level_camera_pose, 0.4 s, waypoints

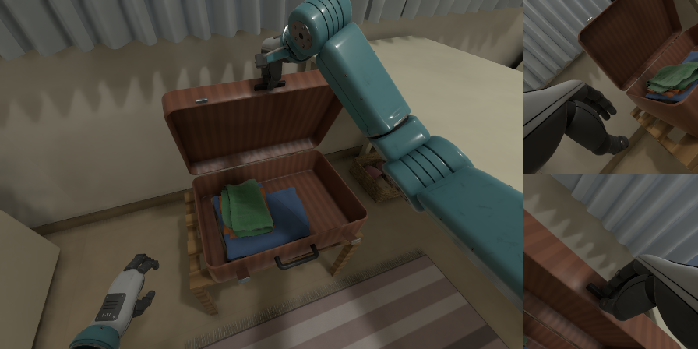R 20 236 522, -9 96 28, -30 -29 91, 3, tips 16 39 123, 21 57 125, 4 58 124. L -242 508 157, -3 87 49, 5 50 -87, 42, tips 15 -18 124, 21 -75 126, 4 -75 126. Base. Head -14 47. Camera 1089, 0 73 68, 100 0 0
R505559380491596528470471591003t500500500i500500500m500500500 L439627289497587549505550413042t500500500i500500500m500500500 B500500500 E500500

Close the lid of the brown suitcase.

R506560377490595531471468590000t501515494i499488495m500495498 Lm500499500
